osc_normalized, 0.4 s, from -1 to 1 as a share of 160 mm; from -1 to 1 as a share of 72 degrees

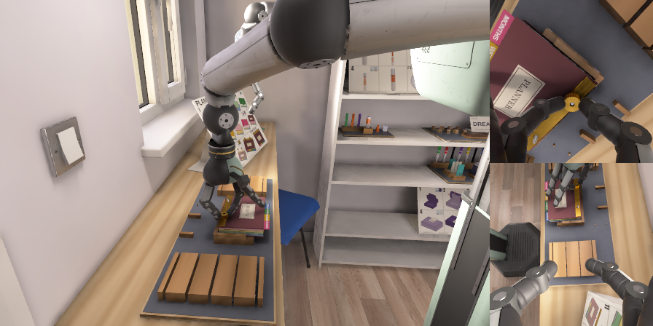R 541 -245 263, 1 58 -82, 100 0 1, 31, tips 0 -25 145, 23 100 132, 0 24 147, -23 102 129. L 567 32 72, 0 0 -100, 82 57 0, 13, tips 0 17 144, 23 -95 136, 0 -14 146, -23 -99 132. Base. Camera 473 642 455, 7 -92 -38, -100 -7 0

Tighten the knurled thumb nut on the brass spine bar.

[0.000, 0.000, 0.000, 0.000, 0.000, 0.000, 0.51, 0.000, 0.000, 0.000, 0.000, 0.000, 0.000, 0.000, 0.000, 0.000, 0.000, 0.000, 0.000, 0.000, 0.000, -0.003, 0.000, 0.003, -0.136, 1.00, 0.000, -0.016, -0.012, 0.000, 0.035, 0.028, 0.000, 0.014, -0.015, 0.000, 0.048, 0.032, 0.000, 0.000, 0.000]
